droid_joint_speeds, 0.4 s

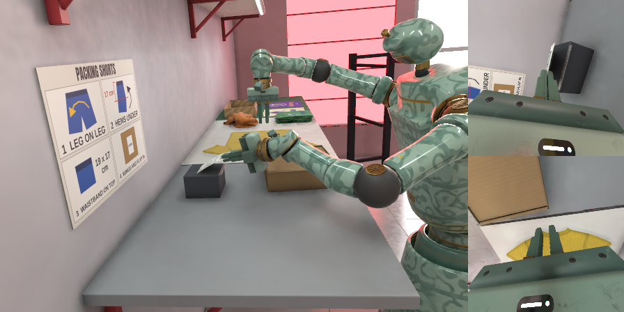R joints 130 27 -97 69 -115 122 -95, 638 -186 173, 1 1 -100, 100 9 1, 14. L joints 88 36 -72 99 26 -51 -9, 749 93 120, 91 -36 -23, -24 0 -97, 0. Torso joints 148. Base. Camera 603 1116 435, 11 -95 -29, -99 -10 -7

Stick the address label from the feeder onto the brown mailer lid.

[0.00, 0.00, 0.00, 0.00, 0.00, 0.00, 0.00, 0.88, 0.20, 0.03, -0.05, 0.06, 0.22, -0.10, 0.00, 0.97, -0.001, 0.000, 0.000, 0.000]
